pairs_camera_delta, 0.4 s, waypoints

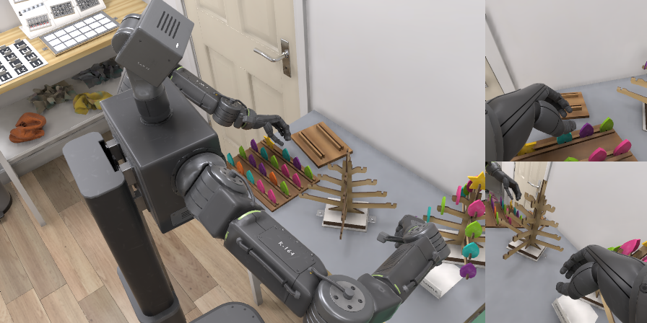R 370 187 1190, -10 57 82, 37 -74 56, 14, tips 12 28 104, 18 55 105, 4 55 105, -10 61 102, -23 63 92. L 127 -65 1545, 57 80 20, -72 60 -35, 14, tips 11 -27 105, 18 -54 106, 4 -55 105, -10 -61 102, -23 -63 92. Base. Camera 1139, -13 -72 -69

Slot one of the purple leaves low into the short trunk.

R: position x=+0 y=+0 z=+0 grip=+1 thumb thumb_x=+0 thumb_y=+0 thumb_z=+0 index index_x=-1 index_y=+1 index_z=+0 middle middle_x=+0 middle_y=+0 middle_z=+0 little little_x=+0 little_y=+0 little_z=+0 | L: position x=+37 y=+62 z=+26 rotation rx=-0.4 ry=+0.5 rz=-0.4 grip=+1 thumb thumb_x=+0 thumb_y=+0 thumb_z=+0 index index_x=-1 index_y=+0 index_z=+0 middle middle_x=+0 middle_y=+0 middle_z=+1 ring ring_x=+0 ring_y=-1 ring_z=+0 little little_x=+0 little_y=+0 little_z=+0 | base forward=+0 left=+0 turn_left=+0.0
